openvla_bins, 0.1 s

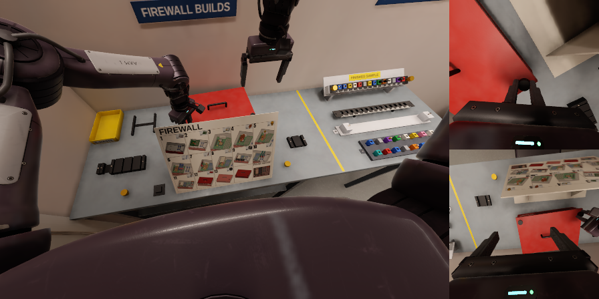R 119 -225 498, 0 49 87, -99 15 -8, 110. L -164 -106 692, 0 48 87, -49 76 -42, 23. Base. Camera 666, 0 -49 -87

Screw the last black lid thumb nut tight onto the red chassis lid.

128 128 128 128 128 128 255 128 128 128 128 128 128 79 128 128 128
